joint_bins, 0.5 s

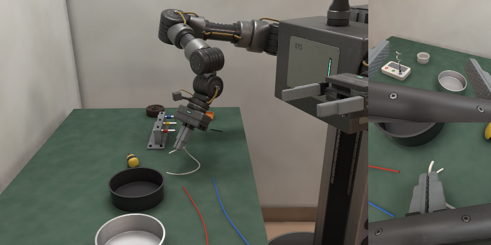R joints 102 20 -109 125 -68 -37 -6, 533 -96 894, 58 19 -79, 31 -95 0, 2. L joints 24 114 -23 144 0 -34 -76, 486 399 1195, 98 -16 -7, -17 -98 -13, 110. Torso joints 657. Base. Camera 914 895 1435, -34 -85 -40, -92 39 -3

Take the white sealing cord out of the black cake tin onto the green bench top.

103 168 116 118 162 105 78 0 129 128 127 127 128 129 128 255 127 128 128 128
